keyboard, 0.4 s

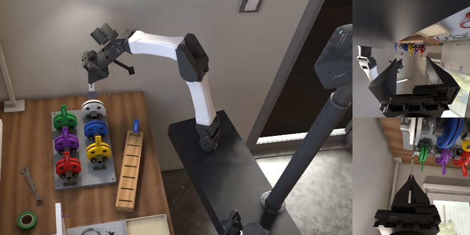R -170 1153 1076, -66 73 -15, 22 0 -98, 2. L 280 1233 543, -68 43 59, -58 18 -79, 75. Camera 1384, 10 77 63, 99 -13 0

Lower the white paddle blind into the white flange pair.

R> d1 f22 s1 x2
